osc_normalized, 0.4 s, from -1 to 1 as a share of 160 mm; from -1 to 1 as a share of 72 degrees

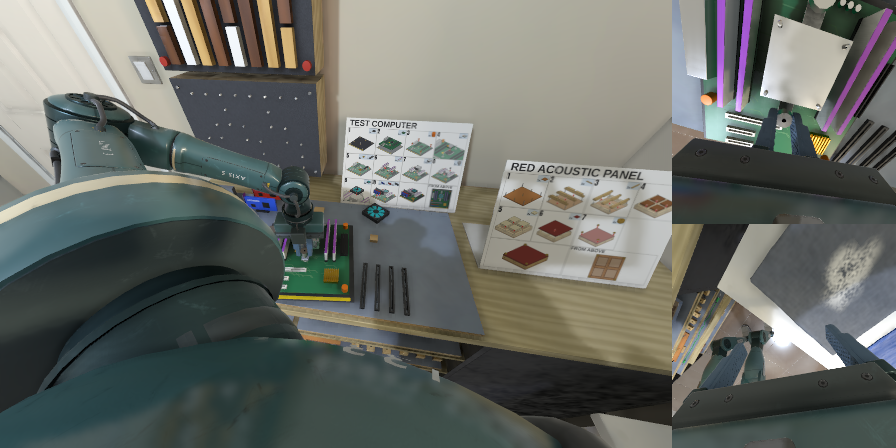R 362 -381 216, 0 0 -100, 0 -100 0, 110. L 287 390 76, 0 0 -100, 72 -69 0, 19. Base. Head 46 44. Camera 86 59 547, 49 51 -70, 72 -69 0

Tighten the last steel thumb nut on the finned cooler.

[0.000, 0.000, 0.000, 0.000, 0.000, 0.000, -1.00, 0.003, -0.004, 0.000, 0.002, -0.005, 0.002, 0.37, 0.000, 0.000, 0.000, 0.000, 0.000]
